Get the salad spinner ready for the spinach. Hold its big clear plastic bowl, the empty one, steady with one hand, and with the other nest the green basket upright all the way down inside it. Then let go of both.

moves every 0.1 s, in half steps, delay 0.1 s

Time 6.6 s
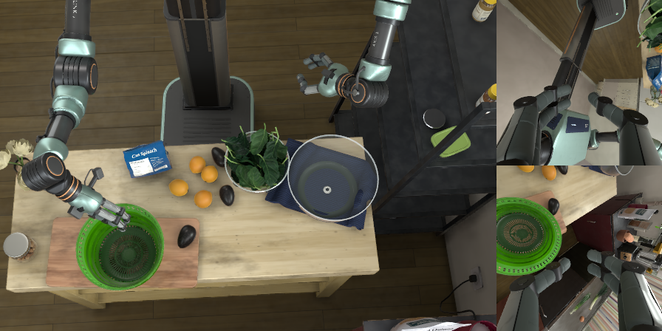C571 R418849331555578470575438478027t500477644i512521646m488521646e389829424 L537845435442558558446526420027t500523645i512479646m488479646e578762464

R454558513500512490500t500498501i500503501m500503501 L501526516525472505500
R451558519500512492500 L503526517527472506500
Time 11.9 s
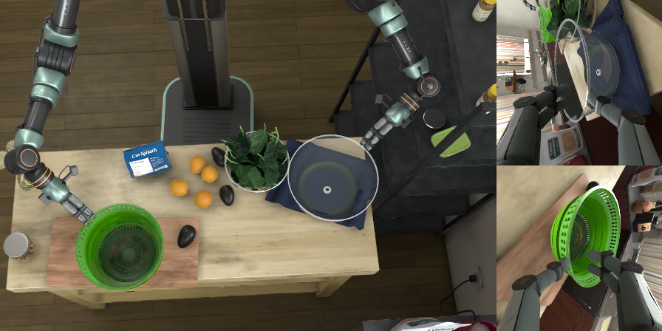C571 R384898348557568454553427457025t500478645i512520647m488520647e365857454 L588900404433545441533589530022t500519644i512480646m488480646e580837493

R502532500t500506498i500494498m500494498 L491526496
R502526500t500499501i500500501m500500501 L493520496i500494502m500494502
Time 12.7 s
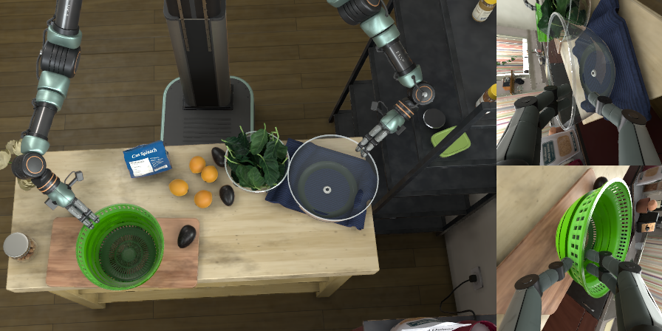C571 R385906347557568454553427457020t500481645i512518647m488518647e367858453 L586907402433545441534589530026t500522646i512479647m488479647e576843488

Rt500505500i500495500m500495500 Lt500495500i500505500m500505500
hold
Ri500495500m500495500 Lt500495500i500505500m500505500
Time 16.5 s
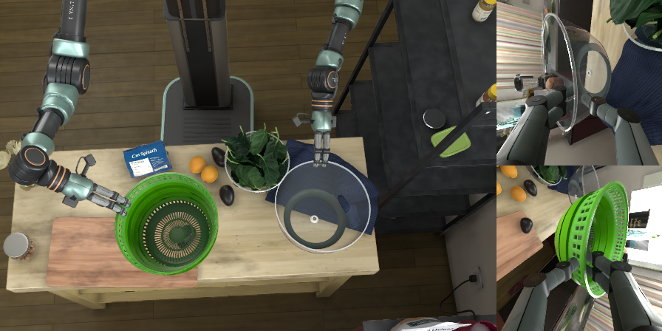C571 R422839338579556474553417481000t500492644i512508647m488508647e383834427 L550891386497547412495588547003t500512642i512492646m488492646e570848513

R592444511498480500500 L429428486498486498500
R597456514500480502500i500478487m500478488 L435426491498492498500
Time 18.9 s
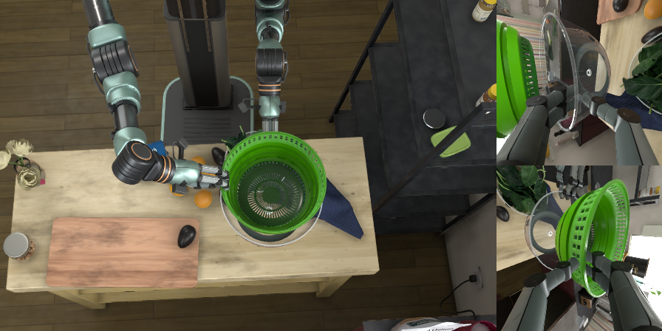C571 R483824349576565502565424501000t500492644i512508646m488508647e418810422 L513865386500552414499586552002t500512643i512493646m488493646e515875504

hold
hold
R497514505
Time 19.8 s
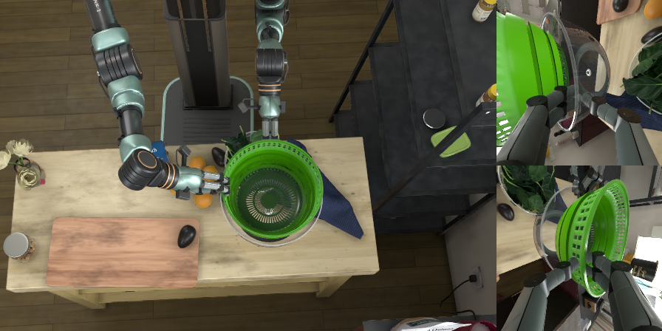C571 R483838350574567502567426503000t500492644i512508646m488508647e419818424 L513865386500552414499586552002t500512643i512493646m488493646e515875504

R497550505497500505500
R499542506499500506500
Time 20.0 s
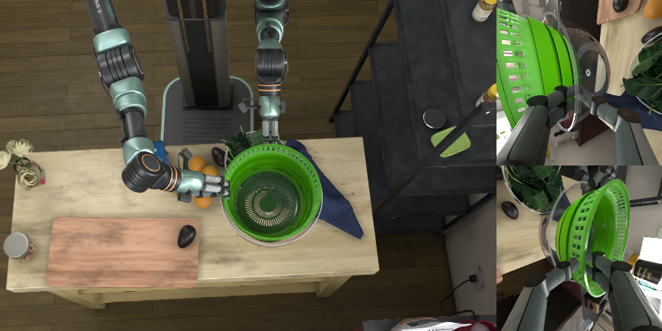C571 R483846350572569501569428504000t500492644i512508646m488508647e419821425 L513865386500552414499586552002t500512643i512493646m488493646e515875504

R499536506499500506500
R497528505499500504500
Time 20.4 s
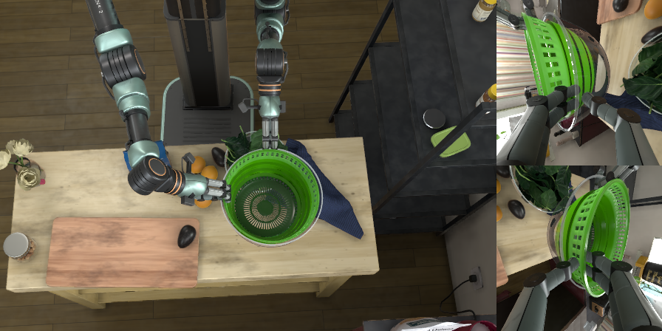C571 R483854350569572501572431504000t500492644i512508646m488508647e420822426 L513865386500552414499586552002t500512643i512493646m488493646e515875504

R499510506
R497502505500500500500
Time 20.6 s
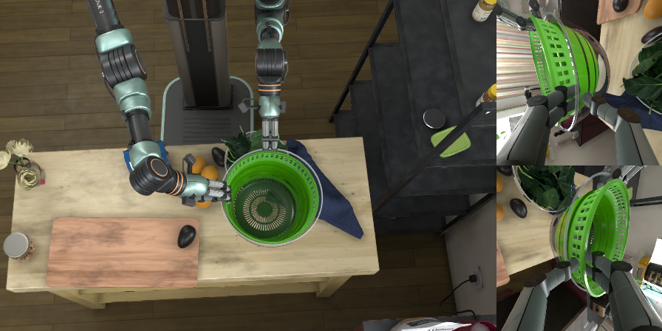C571 R483856350568573500573432505000t500492644i512508646m488508647e420823426 L513865386500552414499586552002t500512643i512493646m488493646e515875504

hold
hold
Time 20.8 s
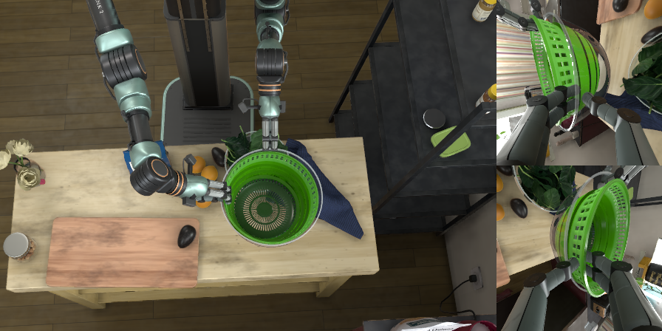C571 R483856350568573500573432505000t500492644i512508646m488508647e420823426 L513865386500552414499586552002t500512643i512493646m488493646e515875504

hold
hold
R495496503500500500500t500512495i500488495m500488495
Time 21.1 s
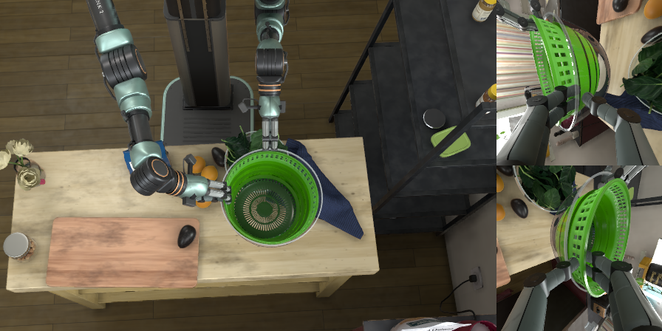C571 R483856350568573500573432505000t500492644i512508646m488508647e420823426 L513865386501552415499585552002t500512643i512493646m488493646e515875504

Rt500499500i500499500m500499500
R495496505t500499500i500501500m500501500
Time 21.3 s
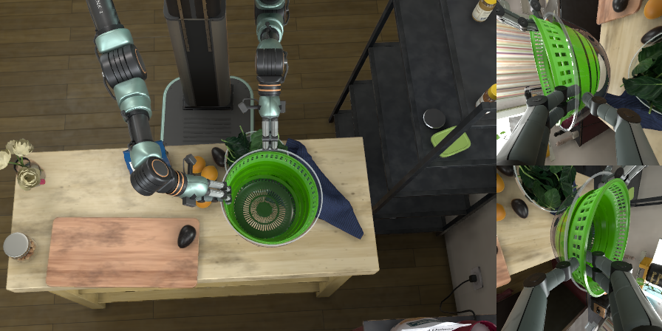C571 R483856350568574500574432505000t500492644i512508646m488508647e420823426 L513865386500552414499586552002t500512643i512493646m488493646e515875504

R493498505t500498499i500502499m500502499
R493498505t500497500i500503499m500503499
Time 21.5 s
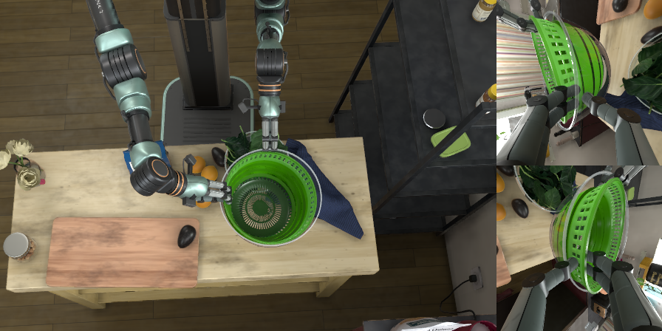C571 R483856350568574500574433505004t500490645i512511647m488511648e420822426 L513865386500552415499585552002t500512643i512493646m488493646e515875504

Rt500492501i500507499m500507499
R495496505t500490501i500508499m500507499 Lt500483493i500522486m500521486
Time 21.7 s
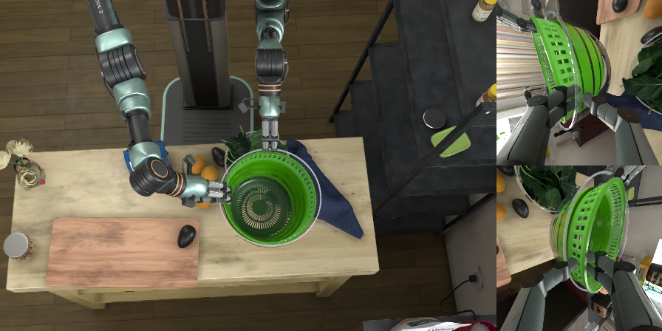C571 R482856350568574500574432505006t500489644i512512647m488512647e420823426 L513865386500552415499585552002t500512643i512493646m488493646e515875504

Ri500506500
Rt500497501i500502501m500502500
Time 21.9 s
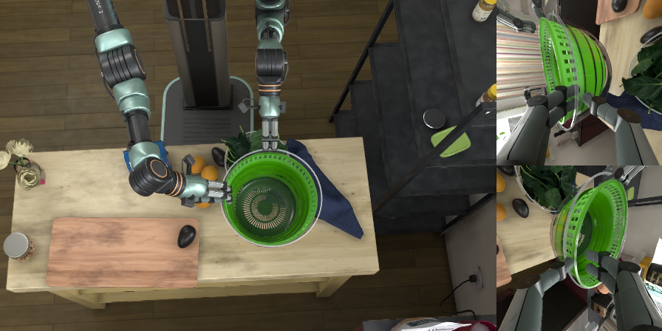C571 R482856350568574500573432505019t500482645i512517646m488517646e420823426 L513865386500552415499585552003t500513643i512493646m488493646e515875504

hold
Rt500501500i500499500
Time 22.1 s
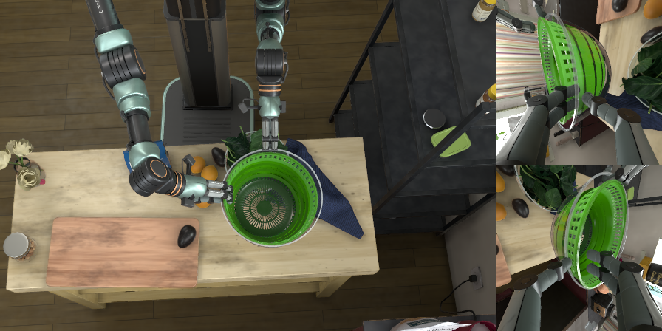C571 R482856350568574500573432505022t500480645i512519647m488519646e420823426 L513865386500552415499585552003t500513643i512493646m488493646e515875504

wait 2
R499496506
hold
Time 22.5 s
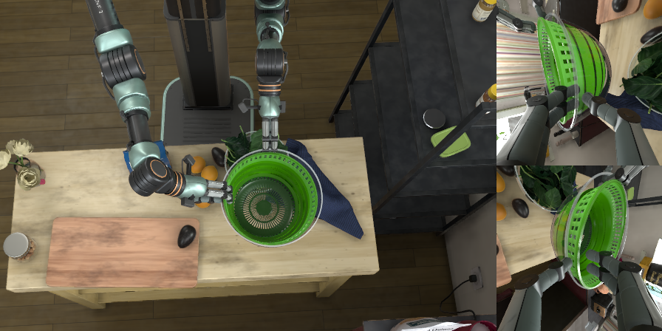C571 R482856350568573500573432505020t500481645i512518647m488519647e420823426 L513865386500552415499585552003t500513643i512493646m488493646e515875504

hold
hold
R489500506
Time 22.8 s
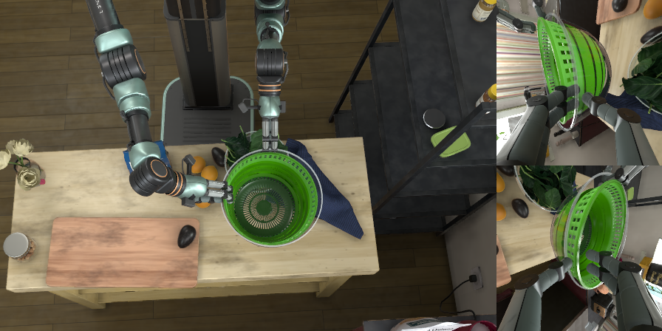C571 R482856350568573500573432505020t500481645i512518647m488519647e420823426 L513865386500552415499585552003t500513643i512493646m488493646e515875504

R481504504
R481510504 Lt500484494i500523485m500522486
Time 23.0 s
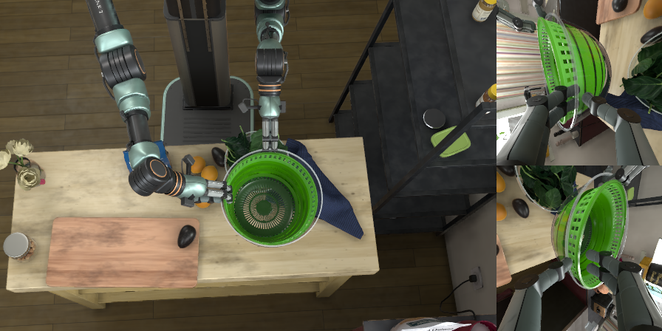C571 R481857350568574500573432505020t500481645i512518647m488519647e420823426 L513865386500552415499585552003t500513643i512493646m488493646e515875504

R487512505
R493514505
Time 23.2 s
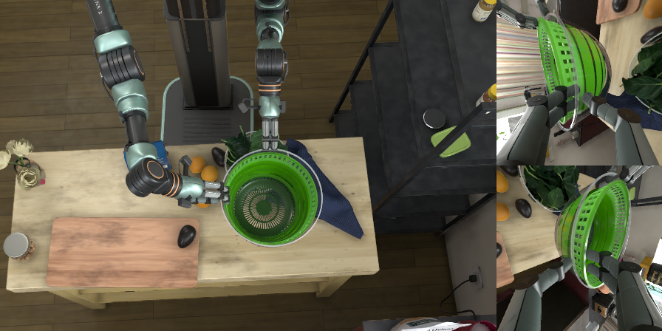C571 R480858350568573500573432505020t500481645i512518647m488519647e419824426 L513865386500552415499585552003t500513643i512493646m488493646e515875504

R497512505
R497508505
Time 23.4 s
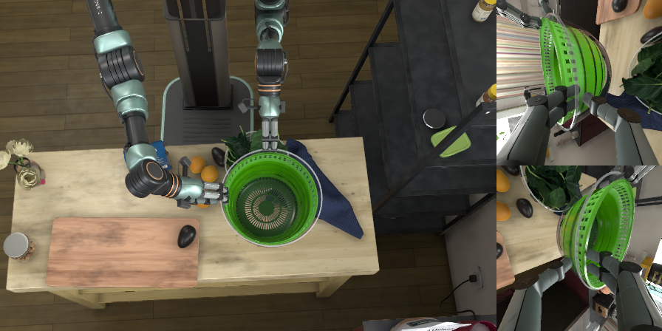C571 R479860350568573500573432505020t500481645i512518647m488519647e418825427 L513865386500552415499585552003t500513643i512493646m488493646e515875504

R497506505
hold
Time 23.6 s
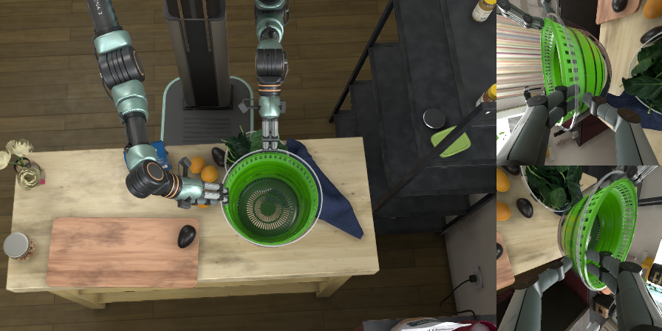C571 R479861350568573500573432505021t500481645i512518647m488519647e418825427 L513865386500552415499585552003t500513643i512493646m488493646e515875504

hold
R497498505
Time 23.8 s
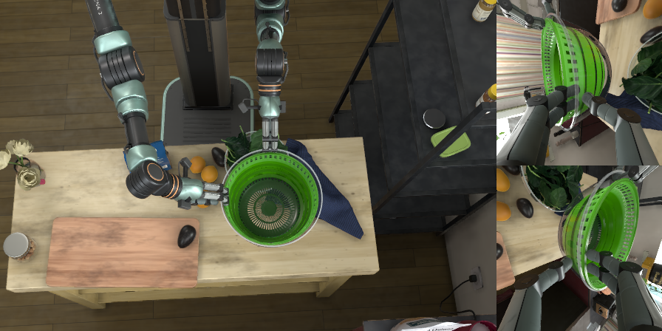C571 R479861350568573500573432505021t500481645i512518647m488519647e418825427 L513865386501553415499585553003t500513643i512493646m488493646e515875504

hold
R497496505t500495500i500504500m500504500
R493486505t500487500i500514500m500512500
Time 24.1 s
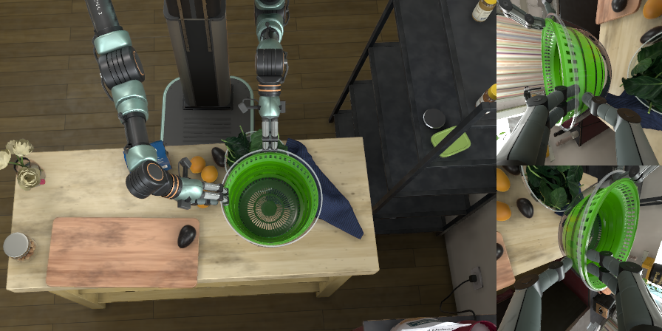C571 R479861350568573500573432504021t500481645i512518647m488519647e418826427 L513865386501553415499585553003t500513643i512493646m488493646e515875504

R485476505t500479500i500525499m500520500 L499492504
R470470508500504500500t500475500i500528499m500525500 L505490505494498499500
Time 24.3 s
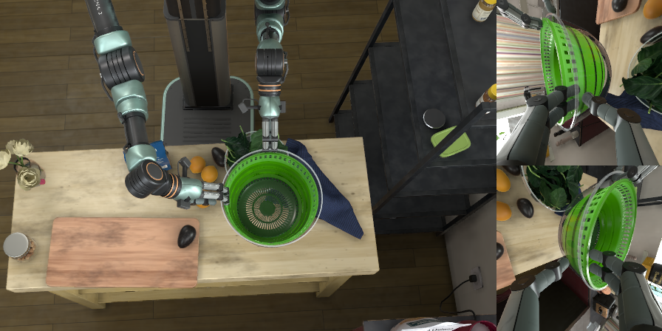C571 R479860350568574500573432505036t500473645i512526647m488525647e418826427 L513865386501552415499585552003t500513643i512493646m488493646e515875504

R453470511500508500500t500473500i500526500m500528500 L515488505
R435478519500516500500t500480500i500518500m500522500 L527486506494496499500
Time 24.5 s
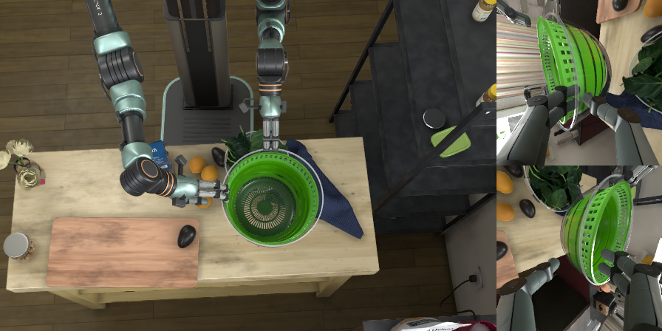C571 R475857350568574499574432503068t500457646i512544646m488541647e418827427 L514865386501553415499585553003t500513643i512493646m488493646e516875504

R421486525498524500500 L538486506494496499500
R406494530500530500500 L552488506495492497500
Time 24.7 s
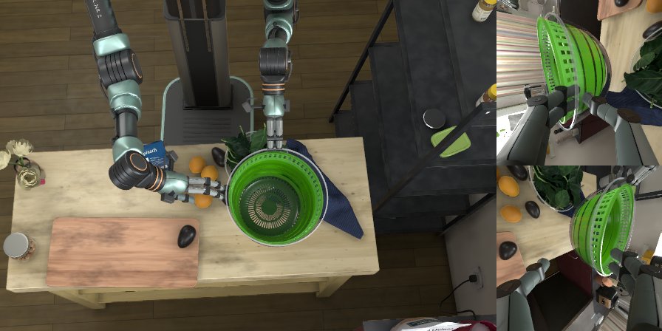C571 R468855351567574494574432498094t500444646i512555647m488555647e416833429 L517864386502553415499585552003t500513643i512493646m488493646e523875503

R402492529500530500500t500498500 L564494507495490497500i500524484
R407492528500528500500 L572508507495488497500
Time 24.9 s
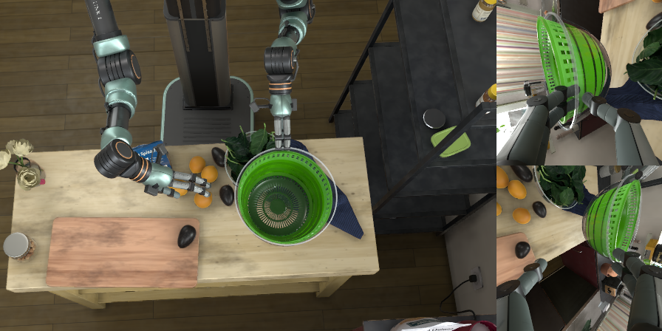C571 R461855353567574489573432492098t500442646i512557647m488558647e413841434 L521863386504553415498585553003t500513643i512493646m488493646e535872503

R419492524500524498500 L575524505495488497500
R430494520500520498500 L575540505495490497500
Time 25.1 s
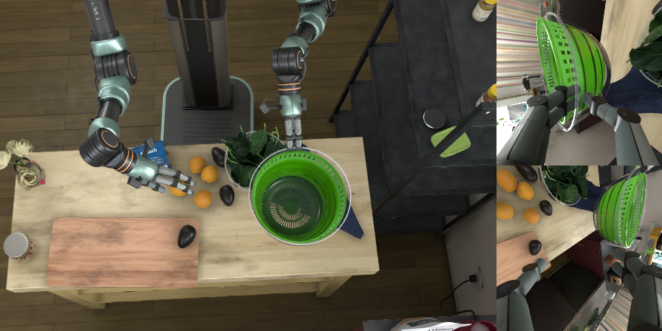C571 R449854356565573480572432483100t500441646i512557647m488558647e409848438 L531865386509553415496585553002t500513643i512493646m488493646e550866504

R441496517500518500500 L569550504
R454496513500514500500 L567558503492504498500
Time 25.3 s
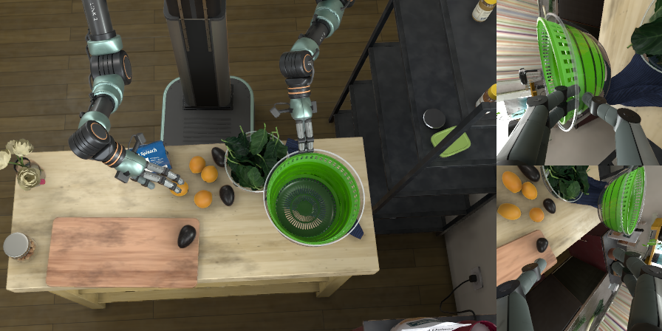C571 R443854358564573475570432478100t500441646i512557647m488558647e405851440 L539870386512553416495585552002t500513643i512493646m488493646e562857506

R465496511500510500500 L564558505490512498500
R480496508 L564556507492522498500
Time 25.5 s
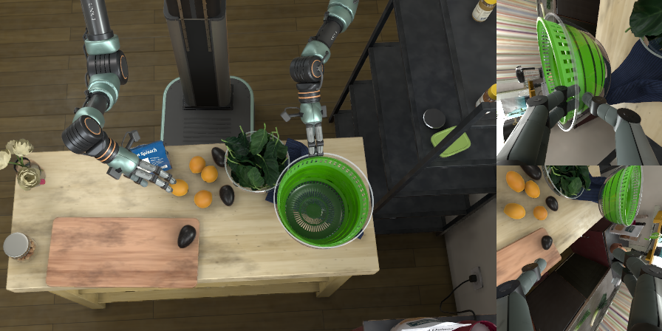C571 R438854359562573472569432475100t500441646i512557647m488558647e402854442 L546877386510552415496585552002t500513643i512493646m488493646e571848508

L566556507492528498500
L564548509494532501500
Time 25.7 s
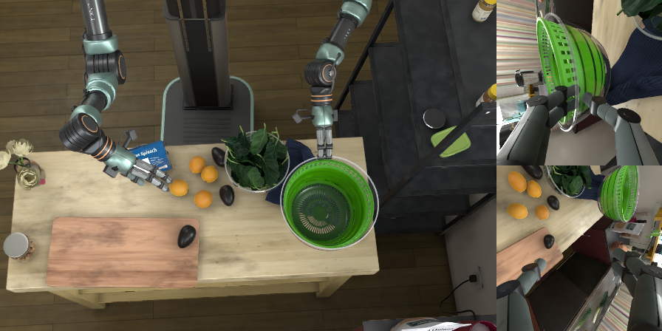C571 R437854359562573472568432474100t500441646i512557647m488558647e400854443 L552882387506551414499586551002t500513643i512493646m488493646e580837509

L561542510494534501500
L557532510494536501500
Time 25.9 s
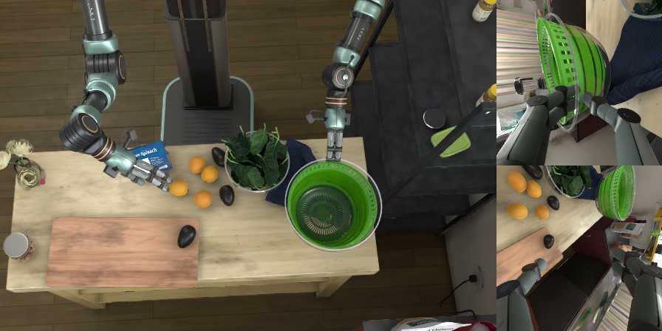C571 R437854359562573472569432474100t500441646i512557647m488558647e400854443 L560889387493551414506586550003t500513643i512493646m488493646e585826506

L555526511496534501500e502492492
L556512514493532503500e504500491
